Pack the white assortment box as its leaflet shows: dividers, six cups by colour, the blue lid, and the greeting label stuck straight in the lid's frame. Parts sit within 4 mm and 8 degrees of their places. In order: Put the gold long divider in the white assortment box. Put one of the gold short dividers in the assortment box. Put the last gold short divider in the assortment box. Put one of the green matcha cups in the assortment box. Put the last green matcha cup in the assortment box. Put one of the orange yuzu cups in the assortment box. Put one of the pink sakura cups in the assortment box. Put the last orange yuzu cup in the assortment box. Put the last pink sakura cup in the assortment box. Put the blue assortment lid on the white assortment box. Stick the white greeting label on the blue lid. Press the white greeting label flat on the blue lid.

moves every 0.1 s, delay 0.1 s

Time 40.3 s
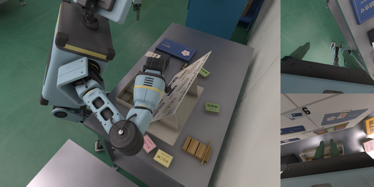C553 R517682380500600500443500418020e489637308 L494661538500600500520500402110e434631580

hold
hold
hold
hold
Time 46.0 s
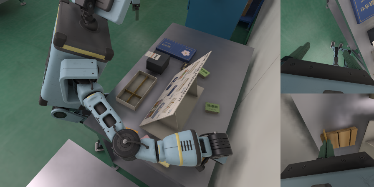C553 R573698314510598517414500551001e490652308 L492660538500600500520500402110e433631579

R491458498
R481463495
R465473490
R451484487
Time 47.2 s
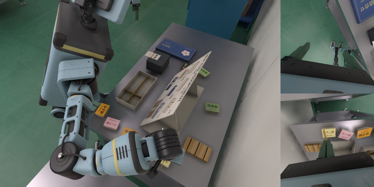C553 R523673306507598517406501535001e447643293 L492660538500600500520500402110e433631579

R457489534499475501500
R456490540499475501500
R459492544499475501500
R465494546499474501500
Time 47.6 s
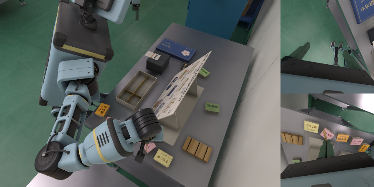C553 R504669320500599517400501499001e436643293 L492660538500600500520500402110e433631580

R476498548499472501500
R487502550500470501500
R499507552500468501500
R509511555499466500500
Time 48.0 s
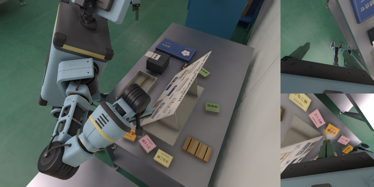C553 R496668341494599513409500459001e439643292 L492660538500600500520500402110e433631579

R516514556499465500500
R520515556500465499500
R520514554500466499500
R518513550500468499500e566507529
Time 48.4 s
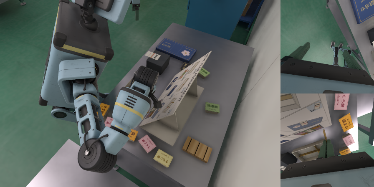C553 R503674364489599507441499419001e467644297 L492660538500600500520500402110e433631579

R514510538500476499500e547504525
R509506524500485499500
R504503511
R501501503501498500500
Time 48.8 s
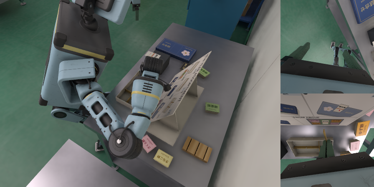C553 R508678379488599503469499405001e489646307 L492660538500600500520500402110e433631579

hold
hold
hold
B500503498
B500508494
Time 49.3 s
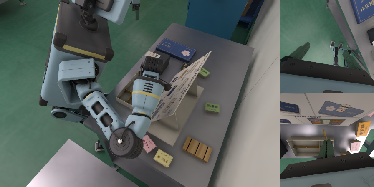C553 R508678379488599504470500405001e490646308 L492660538500600500520500402110e433631579

B501514489
R500499502 B502520485
B503525482
B504529479
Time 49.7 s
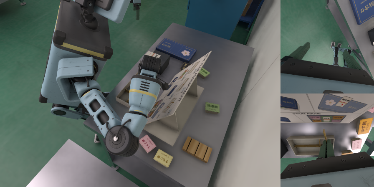C553 R506678381488599504467500406001e485646311 L494660540500600500517500402110e436631584

B504532476
B504534474
B504535473
B505536472
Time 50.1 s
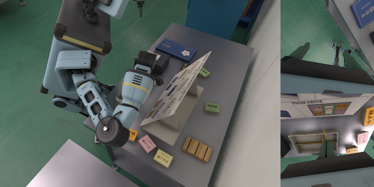C553 R501678388489599505461500408001e476646319 L501660548500600500511500401110e446631595

B505536473
B504534474
B503531476
B503528479
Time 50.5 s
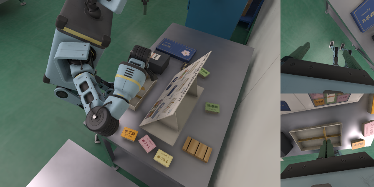C553 R496678397489599506453500412001e465646330 L509660556500600500502500400110e458631607

B503523483
B502518486
B501513490
B501508494
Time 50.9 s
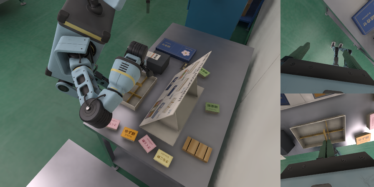C553 R493678403489599506449500414001e459646337 L514660561500600500497500400110e466631615

hold
hold
hold
hold
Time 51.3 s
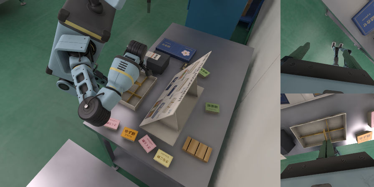C553 R493678404490599506448500415001e458646339 L516660562500600500496500400110e468631616

hold
hold
hold
hold
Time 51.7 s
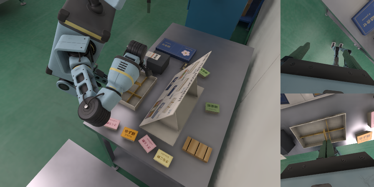C553 R493678403490599506448500415001e458646339 L516660562500600500496500400110e468631616

R500496500
R501494501
R506497506
R512504512
R521515521
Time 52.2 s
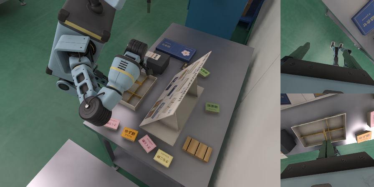C553 R494676404490599506448500415001e460646340 L515660562500600500496500400110e468631616

R527525526
R525528525
R520525519
R511518510
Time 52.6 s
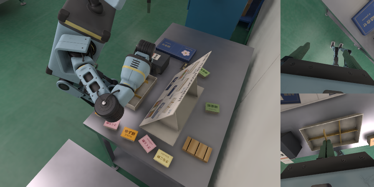C553 R504685414489599506448499415001e472651346 L516660562500600500496500400110e468631616

R504512504501501499500
hold
hold
R500500500
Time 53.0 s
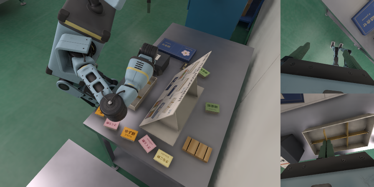C553 R506691417490599506447500415001e474653348 L515660562500600500496500400110e468631616

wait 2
R499502500
R499504500
R498508500499499501500
R498510501499499502500
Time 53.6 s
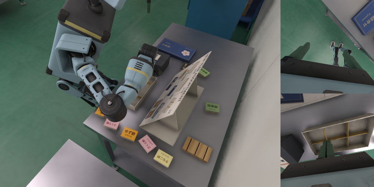C553 R506692417490599507447500415001e474654348 L516660562500600500496500400110e468631616

R497508502500500502500
R498505501501500502500
R499505500502500503500
R500506500503500504500
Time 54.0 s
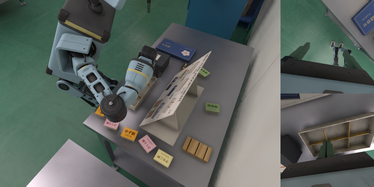C553 R505695417487599506448499415001e474655348 L516660562500600500496500400110e468631616

R500506500502500504500
R500506500501500503500e499500499
R501508500e499500499
R501508499
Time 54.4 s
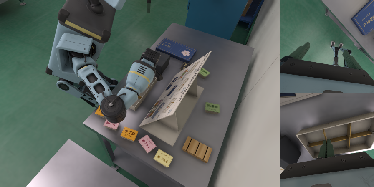C553 R505698417482598509448498415001e474656348 L516660562500600500496500400110e468631616

R500508499
R500508500
R500508500
R500507500
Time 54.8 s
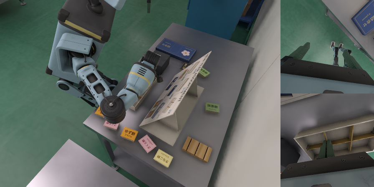C553 R505701417481598509448498415001e473657348 L515660562500600500496500400110e468631616

R500505500
R500504500501500500519
hold
hold
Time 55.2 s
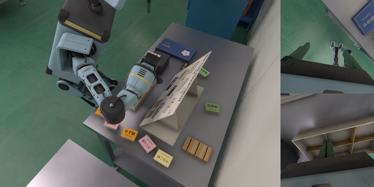C553 R505703417482598510448499415010e473658348 L515660562500600500496500400110e468631616

hold
hold
hold
R500492500 L500509500
R500482500 L500518500
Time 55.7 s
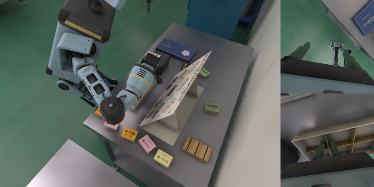C553 R505704417481598510448499415020e473659348 L516661562500600500496500400110e468631616

R500470498499500500500 L500522500
R501462493499500499500 L500520500
R503464479497500496500 L499513500
R506472465496500493500
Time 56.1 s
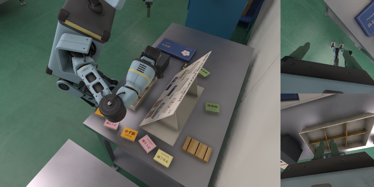C553 R506690415483598509448499415020e473654348 L516669562500600500496500400110e467634617

R508481454495500490500
R509488451494500490500e466488482
R506492461495500492500e472490487
R504495476497500495500e482495492
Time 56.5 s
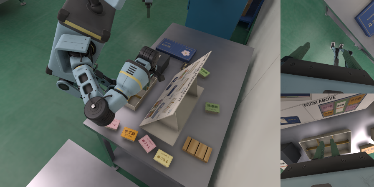C553 R509682396496600502447500415020e462649341 L515669561500600500496500400110e467634618

R502498489498500497500e494500498
hold
hold
R500500500
